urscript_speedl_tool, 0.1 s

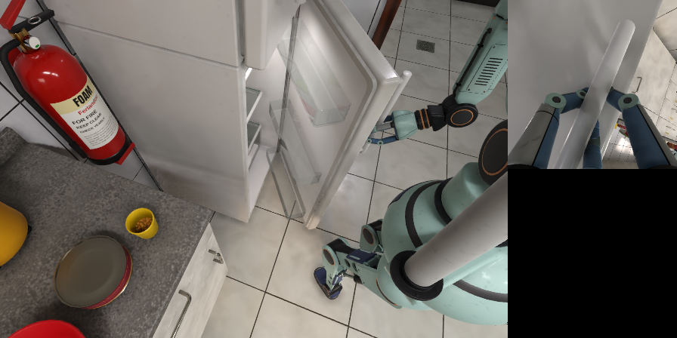R 358 707 558, -82 57 11, -14 -1 -99, 0, tips 0 -6 146, 6 5 146, -5 4 146. Camera 1510, 0 86 52, 100 0 0

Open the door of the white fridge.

speedl(in_tool([0.005, -0.014, -0.022, 0.00, 0.00, 0.00]), a=5)
rq_move(238)
set_thumb([0.000, 0.000, 0.000])
set_index([0.000, 0.000, 0.000])
set_middle([0.000, 0.000, 0.000])
